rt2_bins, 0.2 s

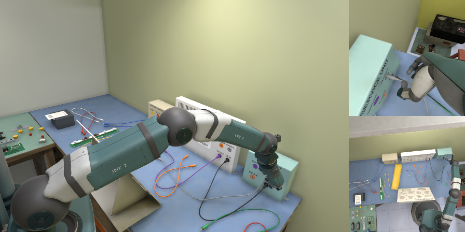R 816 36 124, 31 60 -74, 23 -80 -56, 12, tips 18 28 107, 18 67 107, 7 43 74. Base. Camera 157 -439 720, 39 81 -43, 91 -41 5

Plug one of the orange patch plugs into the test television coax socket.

0 117 124 143 126 128 130 221 128 128 128 128 128 128 128 128 128 128 128 128
